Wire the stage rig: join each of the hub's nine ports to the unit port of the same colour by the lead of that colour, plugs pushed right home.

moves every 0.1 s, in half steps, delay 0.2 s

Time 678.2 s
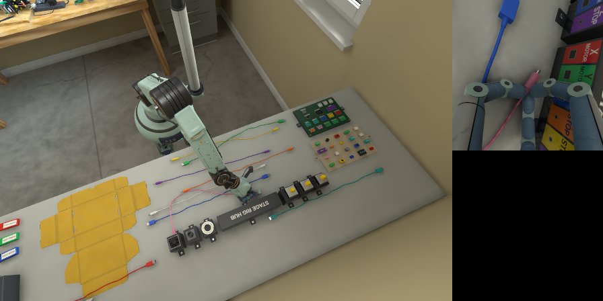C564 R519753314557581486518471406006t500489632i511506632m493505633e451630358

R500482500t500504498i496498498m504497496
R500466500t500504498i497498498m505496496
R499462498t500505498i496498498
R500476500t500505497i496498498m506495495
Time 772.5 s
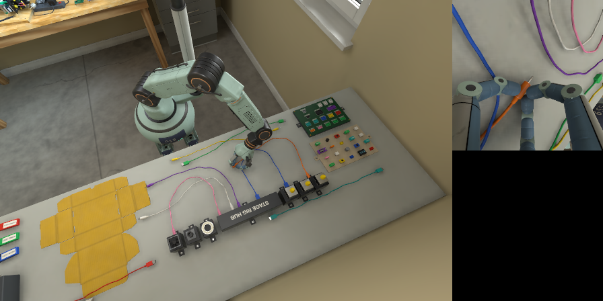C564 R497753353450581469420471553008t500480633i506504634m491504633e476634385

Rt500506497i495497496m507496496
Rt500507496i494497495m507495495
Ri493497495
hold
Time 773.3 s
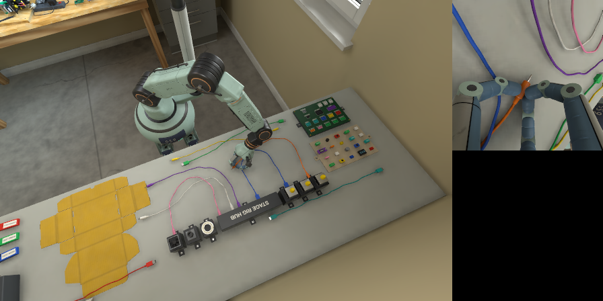C564 R497753352450581469420471553005t500482633i506501632m494505633e476633385

R469502481t500502499i497501499m504496497
R475510484t500501500i496502499m505496497
R485510490t500503502i499503502m502498500
R494506497t500504501
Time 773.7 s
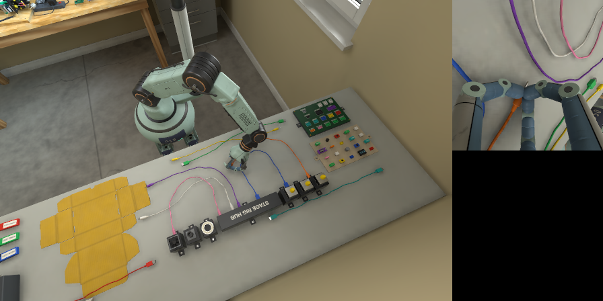C564 R491752349450581469420471552001t500486631i505499631m494504632e473631383

Rt500500501i498503500m501498499
Rt500501498i495500497m504496496
Rt500505497i492498495m508494494
Rt500504497i494499496m507495494
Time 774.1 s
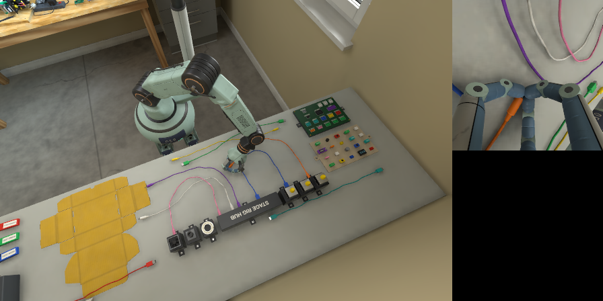C564 R489753348450581469420471552001t500487633i505500633m494505634e473631382

Rt500499499i502504499m499500497
Rt500492500i511509500m490505499
Rt500491501i513511501m488506500
hold
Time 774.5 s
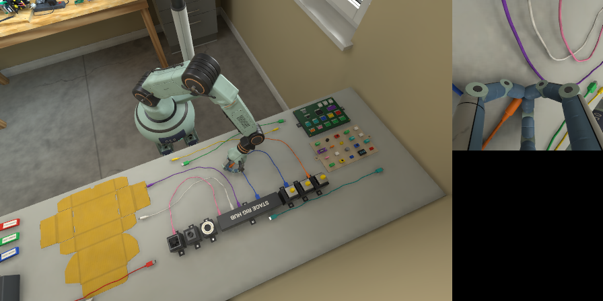C564 R489753348450581469420471552001t500488632i505500632m494504633e473631382

hold
hold
Rm499501500
hold
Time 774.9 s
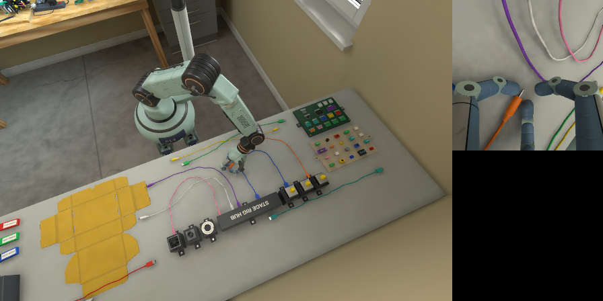C564 R489753348450581469420471552025t500479633i517510633m483510633e473631382

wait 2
R512476509i500499500
R525452521
R536452528
R541468532t500501500
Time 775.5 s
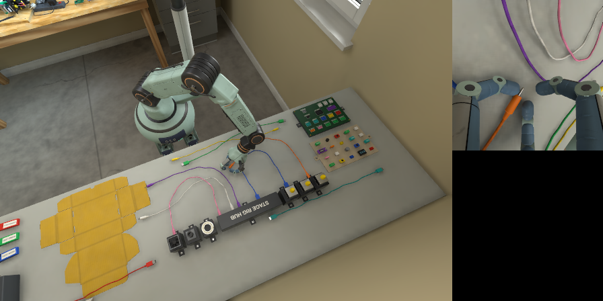C564 R490751348450581469420471552026t500479633i518511633m482511633e472630383

R538482532
R531488527
R517494514
R506498503
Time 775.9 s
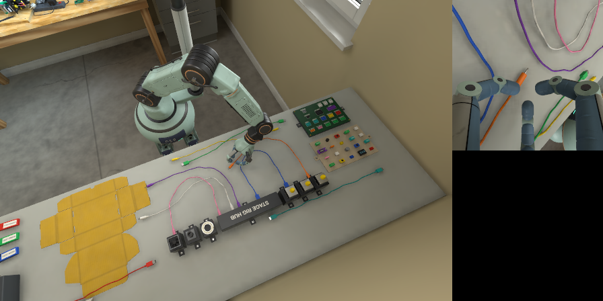C564 R498743355450581469420471552026t500479633i518510633m482511633e473628388

hold
hold
R496508500500486500500
R493514499500470500500
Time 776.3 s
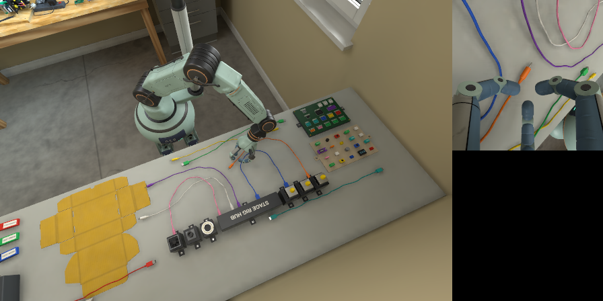C564 R500742357450581469420471552025t500480633i518510633m482511633e474628389

R493516499500464500500
R492518498500464500500
R494518497500464500500
R494518497500464500500
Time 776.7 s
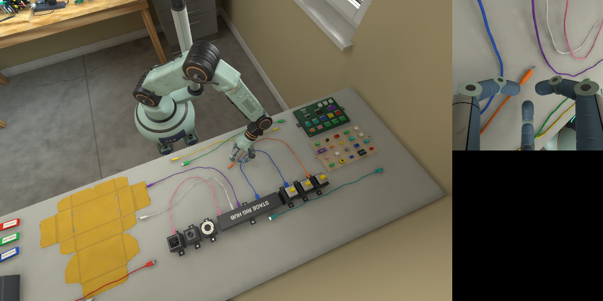C564 R499745356456581461412471538025t500480633i518510633m482511633e473627391

R492520498500464500500
R492522498500466500500
R494524497502474499500
R495524496502486499500
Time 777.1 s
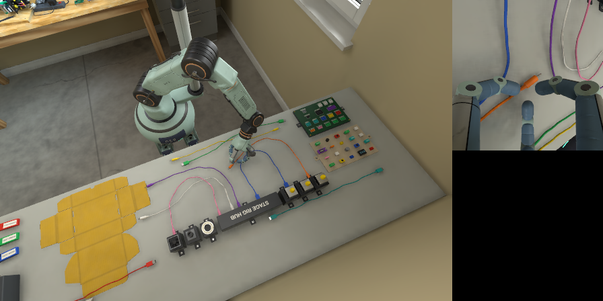C564 R498749355468581450405470513025t500480633i518510633m482511633e472625392

R495516496500494500500
Rt500499500
hold
hold
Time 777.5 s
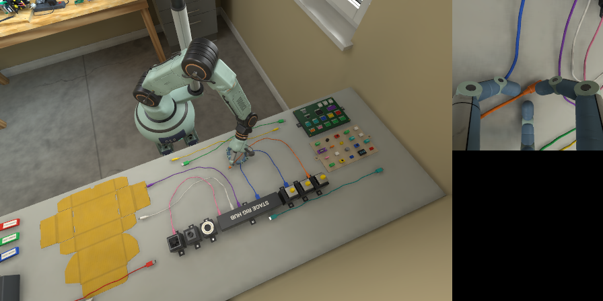C564 R497753355475581447404471500025t500480632i518510633m482511633e472625392

R497506499t500504501i495498500m504497500
R497508499
R497508499t500504501i495498500m504497500
R495508498t500504500i495497500m505497500
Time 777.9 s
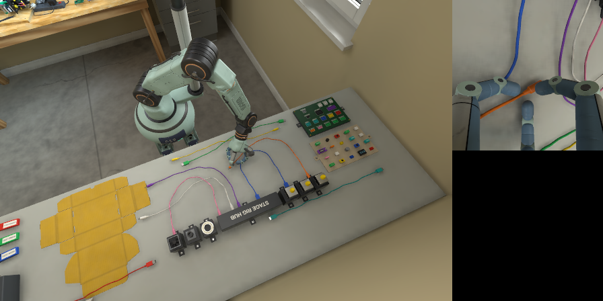C564 R497753355476581447404472500024t500481632i517510633m482510633e472625392

R495510498t500504500i496497500
Rt500504500i496497500m505497500
Rt500504500i495497500m504497500
Rt500504500i495498500m504497500
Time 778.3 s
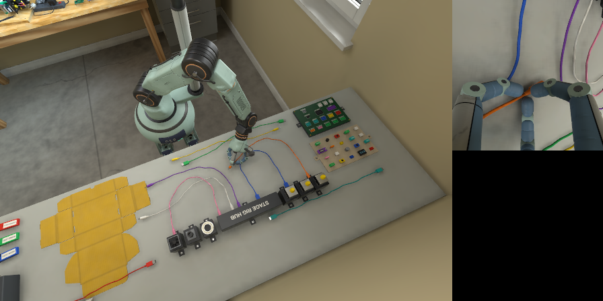C564 R498754355476581447404472500012t500485632i511506633m488507633e472625392

Rt500505500i495497500m505497500
Ri495498499m500500499
Rt500505500i495498500
Rt500500499i495498500
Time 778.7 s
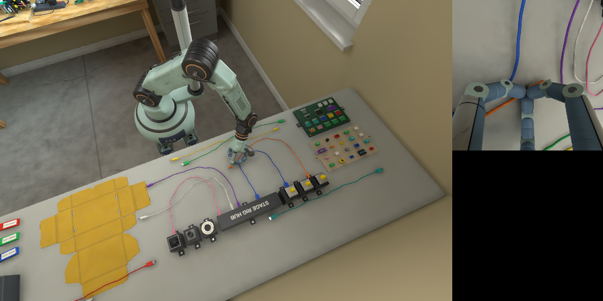C564 R498754355476581447404472500002t500489632i506503633m492504634e473626392

R495496498t500499500i495497500
R495486498t500504497i495497495m506497496
R496472497t500506497i495497494m508496495
R499462498t500506496i494497493
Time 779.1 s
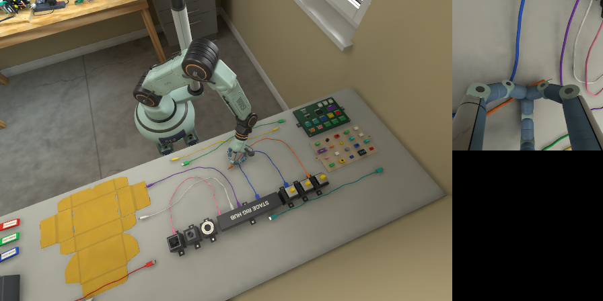C564 R497753355476581447404471500001t500489633i504502634m490505633e472625392

R500472500t500506497i493496494m507496495
Rt500506497i492495494m507496495
Rt500506496i491495493m508496494
Rt500504497i493496494m506497496
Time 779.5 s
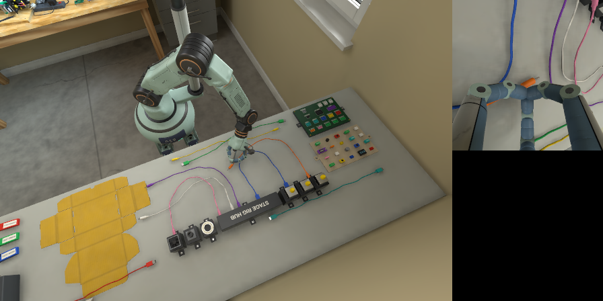C564 R497747354475581447404471500000t500492632i504502632m493504632e469621393

Rt500501499i497499498m502499499
Rt500500499i498499498m501499499
R500498500t500497500i501502499m498501500
R500496500t500492500i508505499m493504500
Rt500489501i513508500m490506501
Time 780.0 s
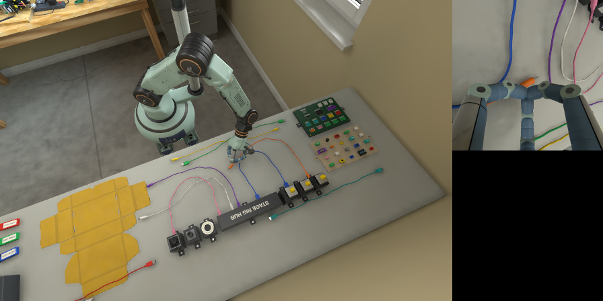C564 R497747354475581447404470500000t500491632i505503633m492504632e469621393

R502496504
R505484518t500495500
R508474535
R510480543i501500500m500501500
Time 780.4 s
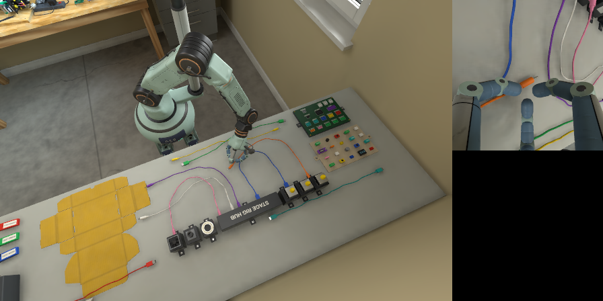C564 R497746355475581447404470500021t500481633i515509632m484509633e468621393

R510490540
R506498524t500501500
R502500508t500501500
hold
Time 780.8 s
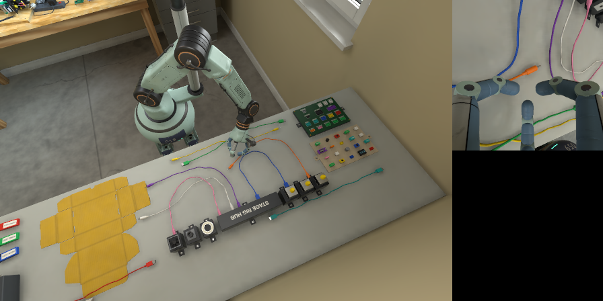C564 R499742363475581447404471500026t500479632i518511633m482510633e468618398

hold
R496516480500514500500
R492530461500526500500
R490538457500532500500
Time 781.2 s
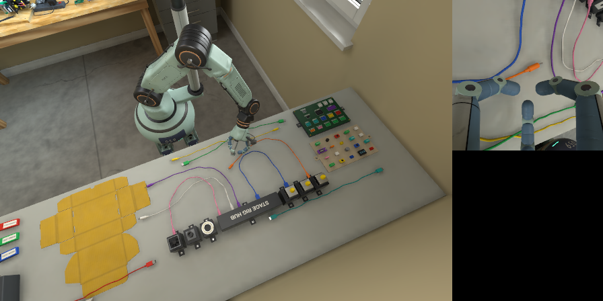C564 R499742363474581447404471501025t500480632i518511633m482511633e468618398

R491538466499530498500
R492534477499520498500
R492528486500510500500
R496518493
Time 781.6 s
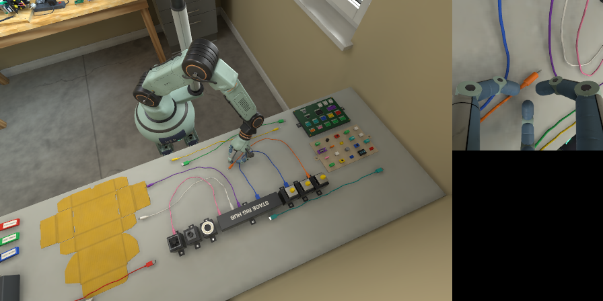C564 R497751355464581454407471522025t500480632i518511633m482511633e473626391

hold
hold
R500506500t500504501i496497500m505497500
R502508499
R499508498i496497500m504496500
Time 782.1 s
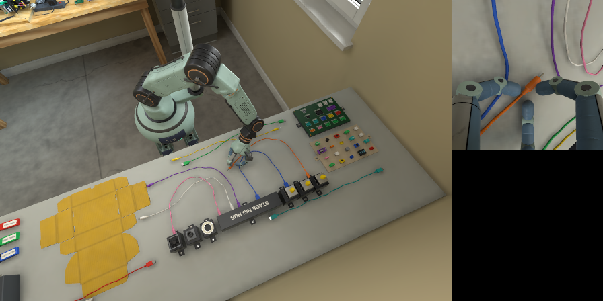C564 R496753354463581455408471525024t500481632i518511633m483511633e474629389

R497508499t500503501i495498500m504496500
R496508500499500503500t500503501i495498500m504496500
R496508500t500504501i495498500m504497500
R496508500t500504501i495497500m504497500
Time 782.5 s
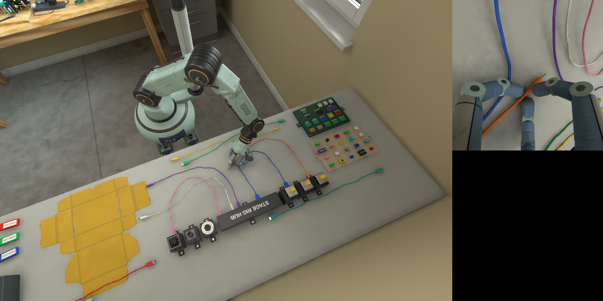C564 R497754354463581455407472525014t500485632i513507633m488508633e474629389

Rt500505500i500499500m500499500
Rt500505500
Rt500506499
Rt500501499i499499500m501498499
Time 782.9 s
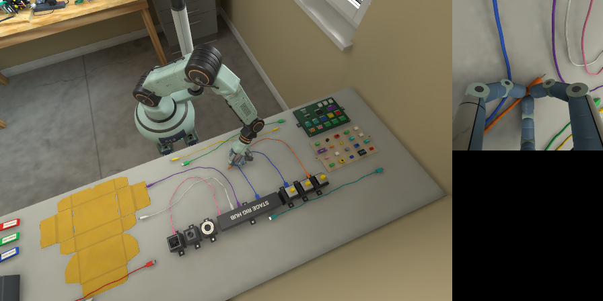C564 R497754354463581455408471525006t500489634i510506633m491506634e475629389

Rt500504496i494497497m506495496
R496498500
R497486499
R498470501t500505497i497498498m506495496
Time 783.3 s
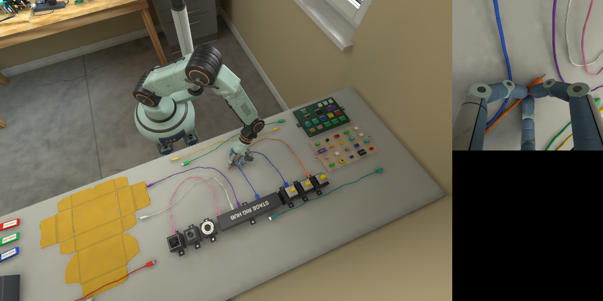C564 R497754354462581455408471525005t500491633i511506632m491506633e475629389

R501460502i497498498m507495495
R500474500t500506497
Rt500506496i496497497m508494494
R500500500t500507495i495497496m508494493
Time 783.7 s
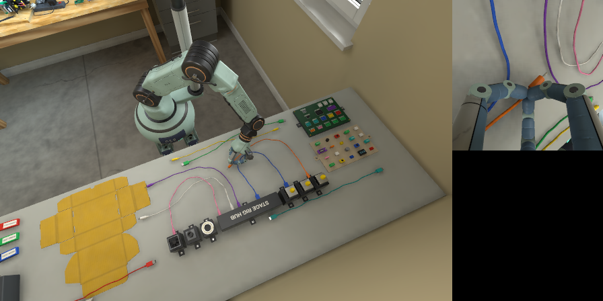C564 R496748354462581455408471525001t500492633i506504630m493505633e472626390

Ri494496496m509493492
R500496500t500508495m510493492
R503478496t500508494i493496495m511492491
R505460488500498500500i492495494
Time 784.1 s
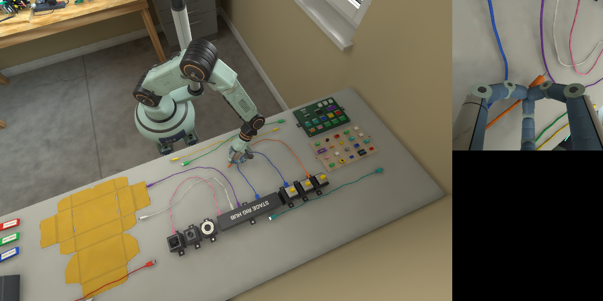C564 R496747354462581455408471525000t500492633i506504630m493506633e471625390

R508456477499486498500t500509493i491495493m512491489
R513460465498472496500
R517470456498464496500t500510492i490494492m513491488
R518480454500462496500
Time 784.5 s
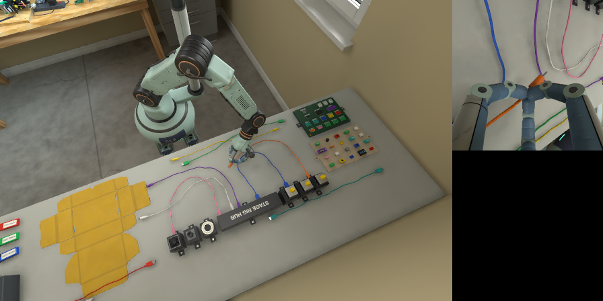C564 R497740351465581453406471521000t500492633i506504630m493506633e467621391

R519488451500462496500t500511491i489493491m515490487
R520496448500462496500
R521502447500464496500t500512491i488493490m516489486
R521508447500464496500t500513490i487492489m516489485
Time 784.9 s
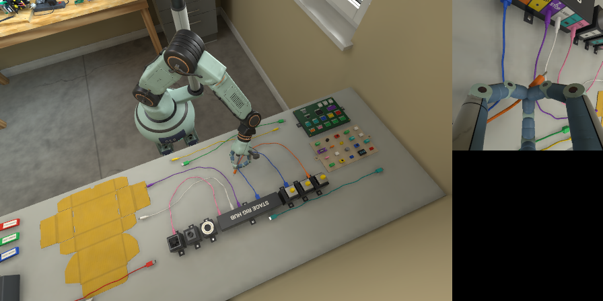C564 R502735341482581445403474494000t500492633i506504630m493506633e461616389

R520514448502462495500m517489484
R518518449502462495500t500514489i486492488m518488483
R518522449501462493500i485491487m518488482
R518526454501462493500t500515488i485491486m519487481
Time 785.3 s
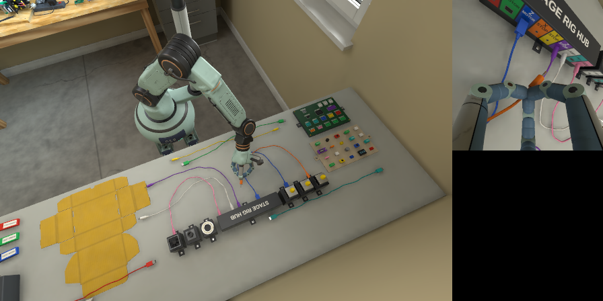C564 R507737329500582443408478468000t500492633i506504630m493506633e458616384

R516530459502464495500i484491485
R513532465503468496500t500516487i483490485m520487480
R507520480501480497500i483490484m521486479
Rt500515488i484491486m519487481
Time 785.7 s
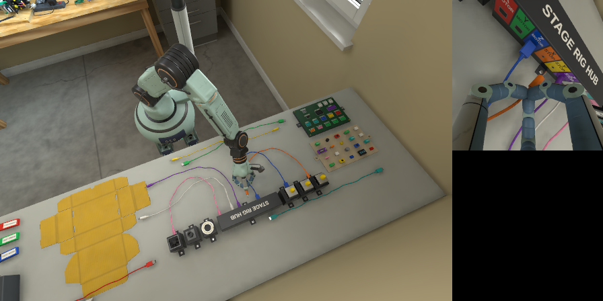C564 R511742319519582446420481443000t500492633i506504631m493506633e457619376

R500500500t500513490i487492489m517489485
hold
hold
R505506497494494497500
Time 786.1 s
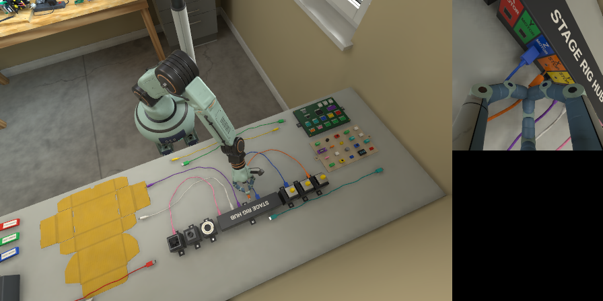C564 R512745316524582448425482436000t500492633i506504631m493506634e457621374

R509512495488488495500
R509510495491492496500
R506502494
R503500494
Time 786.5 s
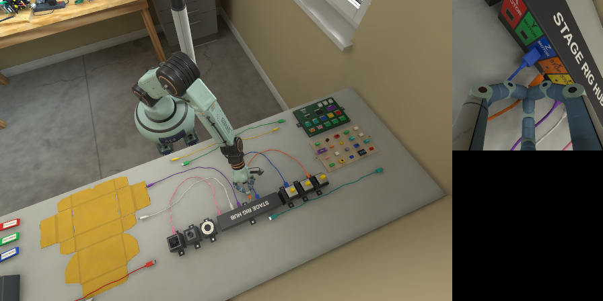C564 R513746316528579446427481434000t500492633i506504631m493506634e457622373

R502500492
R504500491
R504500491
hold
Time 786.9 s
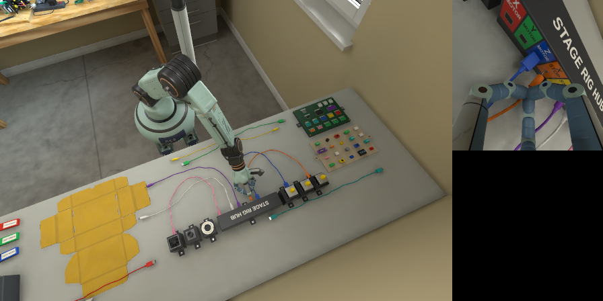C564 R514747314529578445428480434000t500492633i506504631m493506634e458623372

R502500495t500515488i485491486m519487481
Rt500516486i483490484m520486479
Rt500518485i481489482m522485477
hold
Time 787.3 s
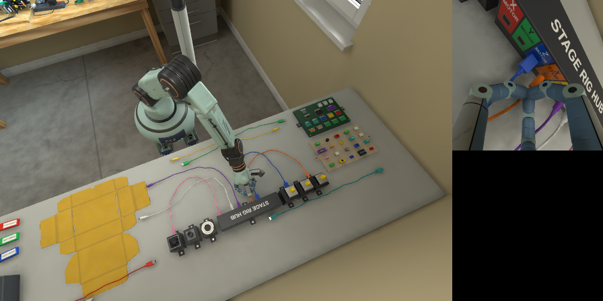C564 R515747313529578445428480434000t500492633i506504631m493506634e458623372

R502500495
R504500491
R505500488
R506500485
R505500484
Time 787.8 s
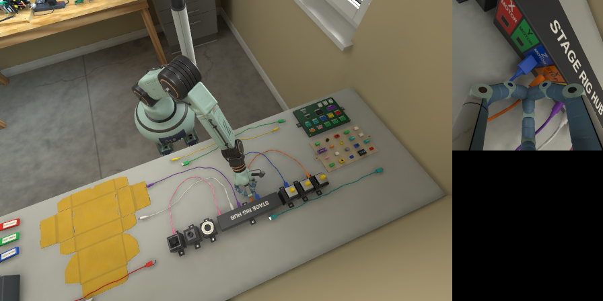C564 R515747313529578445428480434000t500492633i506504631m493506634e458624371

R507500483
R507500483
R507500480
hold
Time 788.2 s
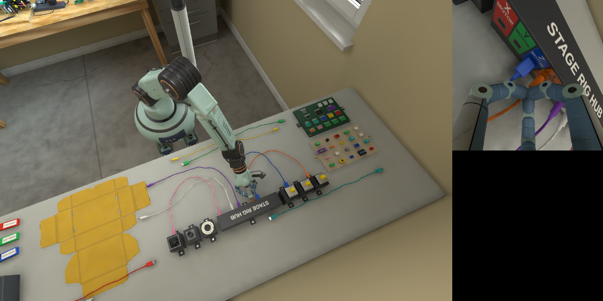C564 R515747311529578445428481433000t500492633i506504631m493506634e458624371

hold
R505500488
R502500495
R500502500
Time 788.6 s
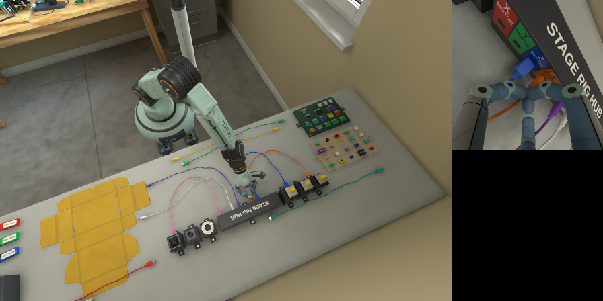C564 R515747311529579445428480433000t500492633i506504631m493505634e458624371

R498502501
hold
R500500500t500515488i485491486m519487481
Rt500514489i487492488m517488484
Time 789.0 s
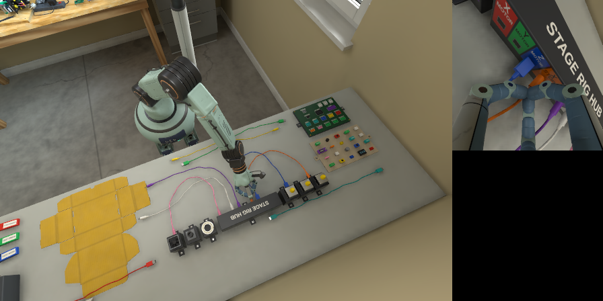C564 R515747311529578445428480434000t500492633i506504631m493506634e458624371

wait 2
Rt500509492i491495492m512491488
Rt500500497i500500498m502497495
Rt500494499i506503501m495501498
Rt500493500i506504502m494502499
Rt500493500m493502500
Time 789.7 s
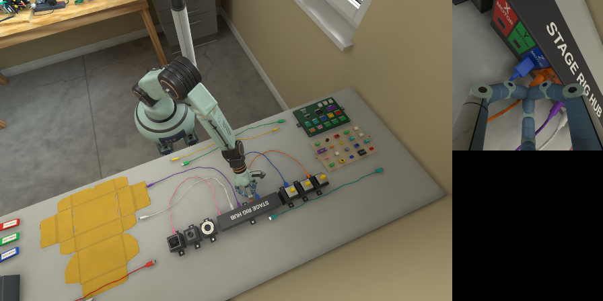C564 R515747311529578445428480434000t500492633i506504631m493506633e458624371

Rt500494501m497501501
hold
Ri501500500
hold
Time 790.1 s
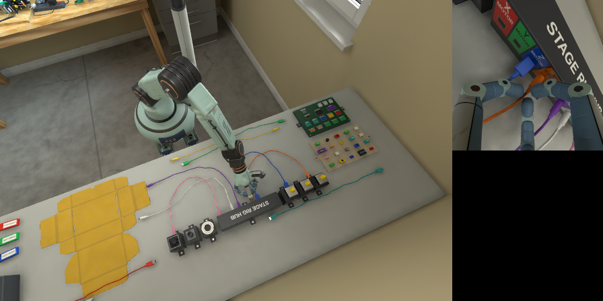C564 R515747312529578445428480434013t500485632i512507632m487507632e458624371

hold
Rt500500501
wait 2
R480482504500504500500t500494500i505503500m495503500
R458464507500510500500t500493500
R438464504499520503500t500495500
R426472497500530504500t500500499
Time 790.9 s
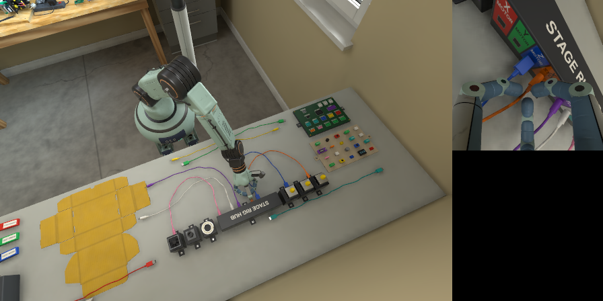C564 R514745312529578445427480434017t500482633i514508632m486508633e457622372

R421480493500536504500t500502500
R420486491500536504500
R419490490500536504500
R418490488501536502500
